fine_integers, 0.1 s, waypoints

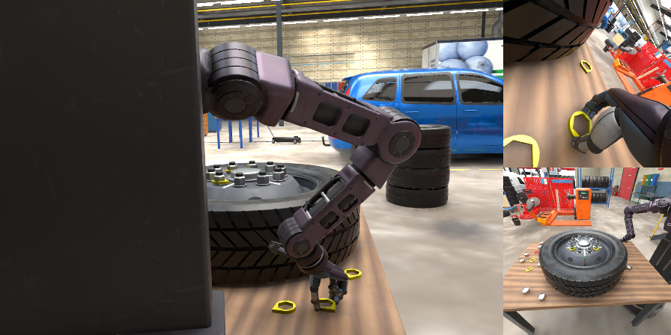R 248 -355 12, 0 0 -100, 53 -85 0, 39, tips 12 12 104, 20 64 105, 5 63 105, -8 34 55, -18 33 50. Base. Camera -573 -140 463, 98 -7 -17, -8 -100 -3
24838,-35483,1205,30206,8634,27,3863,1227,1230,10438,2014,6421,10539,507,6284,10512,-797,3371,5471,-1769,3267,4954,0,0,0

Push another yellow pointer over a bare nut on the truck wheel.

24778,-35473,1193,30187,8818,-70,2333,1313,2155,10371,1943,6040,10484,497,6007,10453,-798,3369,5218,-1768,3265,4761,47,-65,3
